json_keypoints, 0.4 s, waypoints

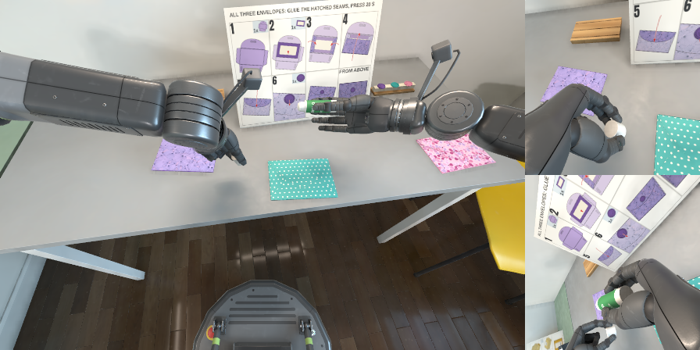R 508 -119 190, 0 100 2, 76 1 -64, 16, tips 14 36 125, 24 68 125, 5 68 124, -18 139 103, -36 119 90. L 445 54 101, -1 -41 -91, -78 -56 27, 16, tips 15 -30 124, 24 -61 125, 5 -62 125, -10 -42 57, -22 -41 51. Base. Head 0 49. Camera 147 -1 496, 53 0 -85, 0 -100 0
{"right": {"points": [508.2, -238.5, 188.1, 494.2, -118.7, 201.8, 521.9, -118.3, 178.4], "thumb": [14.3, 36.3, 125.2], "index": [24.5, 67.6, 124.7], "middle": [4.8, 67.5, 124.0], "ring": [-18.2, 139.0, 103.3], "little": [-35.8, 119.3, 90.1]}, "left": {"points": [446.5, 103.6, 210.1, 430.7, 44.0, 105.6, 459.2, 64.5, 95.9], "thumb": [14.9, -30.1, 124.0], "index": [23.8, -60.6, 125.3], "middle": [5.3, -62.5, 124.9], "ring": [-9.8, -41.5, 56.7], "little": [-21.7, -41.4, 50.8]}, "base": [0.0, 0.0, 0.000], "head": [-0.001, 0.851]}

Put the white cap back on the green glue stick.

{"right": {"points": [508.4, -224.0, 189.5, 499.0, -104.3, 198.5, 515.4, -103.9, 184.7], "thumb": [16.9, 56.4, 118.1], "index": [22.3, 57.2, 121.2], "middle": [5.3, 58.4, 120.7], "ring": [-18.1, 139.2, 103.2], "little": [-35.8, 119.2, 90.1]}, "left": {"points": [464.9, 126.5, 213.8, 454.6, 41.6, 129.0, 471.6, 51.6, 119.7], "thumb": [16.9, -48.9, 117.8], "index": [21.9, -50.0, 121.5], "middle": [5.3, -53.1, 121.0], "ring": [-9.9, -42.2, 56.0], "little": [-21.4, -41.5, 50.6]}, "base": [0.0, -0.1, 0.000]}
